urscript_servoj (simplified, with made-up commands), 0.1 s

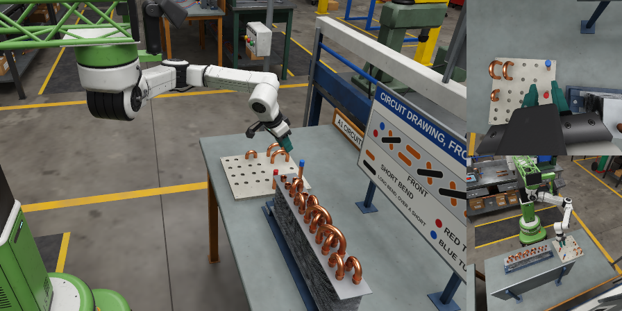R joints -67 79 91 104 -57 -74 -54, 861 129 188, 47 11 -88, 24 -97 0, 29. Torso joints 489. Base. Camera 426 -890 856, 20 81 -55, 97 -22 2
servoj([-1.1699, 1.3837, 1.5857, 1.8177, -0.9867, -1.2872, -0.9413])
rq_move(176)
set_torso([0.489])
set_base([0.000, 0.000, 0.0000])

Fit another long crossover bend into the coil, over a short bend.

servoj([-1.2486, 1.3663, 1.6192, 1.7110, -1.0414, -1.1385, -0.6996])
set_base([0.000, 0.000, 0.0004])
